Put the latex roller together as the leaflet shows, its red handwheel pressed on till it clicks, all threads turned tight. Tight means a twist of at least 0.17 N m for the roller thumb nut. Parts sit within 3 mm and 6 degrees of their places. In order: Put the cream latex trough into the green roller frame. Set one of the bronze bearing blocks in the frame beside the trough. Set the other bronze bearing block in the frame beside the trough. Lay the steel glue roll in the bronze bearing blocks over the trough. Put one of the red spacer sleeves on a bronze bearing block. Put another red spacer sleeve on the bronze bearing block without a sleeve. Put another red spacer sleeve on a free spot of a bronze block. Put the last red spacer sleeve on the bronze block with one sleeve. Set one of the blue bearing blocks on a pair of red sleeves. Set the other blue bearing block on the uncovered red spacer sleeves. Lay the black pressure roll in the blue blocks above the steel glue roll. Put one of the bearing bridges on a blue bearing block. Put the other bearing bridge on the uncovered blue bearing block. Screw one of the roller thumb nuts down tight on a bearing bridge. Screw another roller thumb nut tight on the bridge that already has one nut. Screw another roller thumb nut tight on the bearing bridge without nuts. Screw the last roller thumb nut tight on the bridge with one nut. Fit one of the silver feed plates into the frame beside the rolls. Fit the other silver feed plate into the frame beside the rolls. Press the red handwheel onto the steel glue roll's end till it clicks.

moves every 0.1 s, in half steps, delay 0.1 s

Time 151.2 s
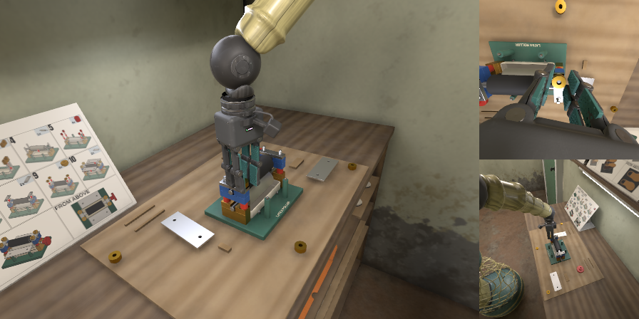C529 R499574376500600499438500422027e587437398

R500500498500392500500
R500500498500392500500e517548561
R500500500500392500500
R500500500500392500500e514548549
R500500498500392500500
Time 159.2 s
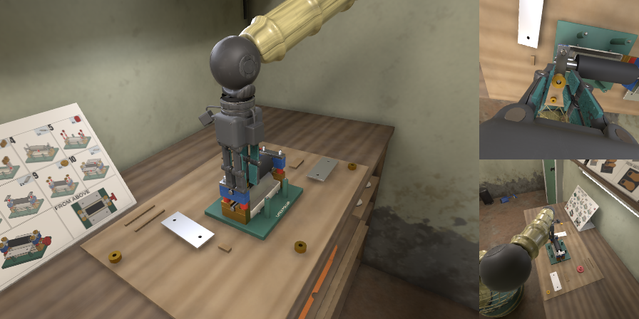C529 R498574375500600500552500585027e597472430

R500500500500466500500
hold
R500500498500500500483
hold
R500500500
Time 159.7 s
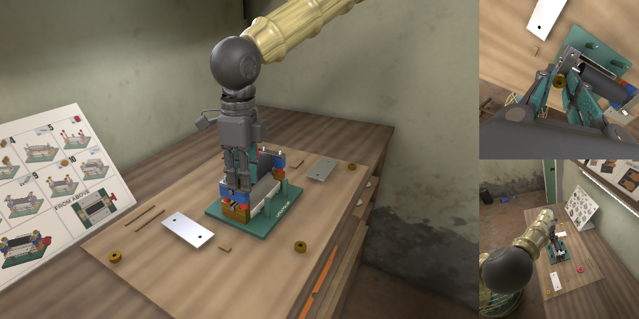C529 R498574375501600500539500592020e596473431

hold
hold
R500500500500528500500e500500500
R500500500500570500500
R500500500500594500500e497476488
R500500500500600500500
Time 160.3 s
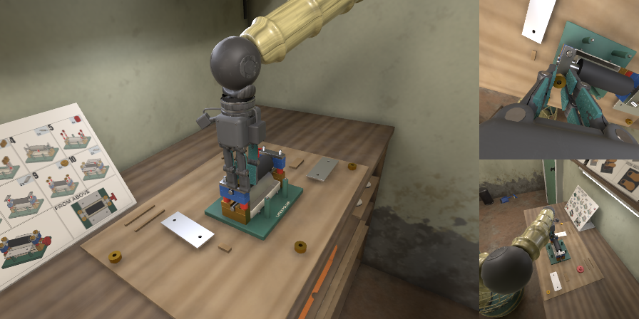C529 R498574375501600499567500574020e596470429

R500500500500604500500e495472484
R500500500500606500500
R500500500500606498500e493468478
R500500500500606498500
R500500500500606498500e491464474
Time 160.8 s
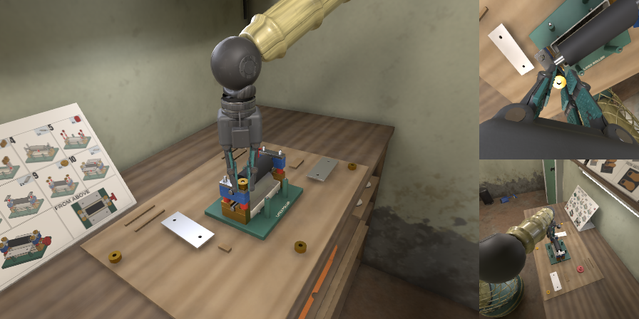C529 R499574375500600499599500484020e595462424

R500500500500608498500e491464472
R500500500500608498500e489462468
R500500500500608498500
R500500500500606498500e486458461
R500500500500606498500
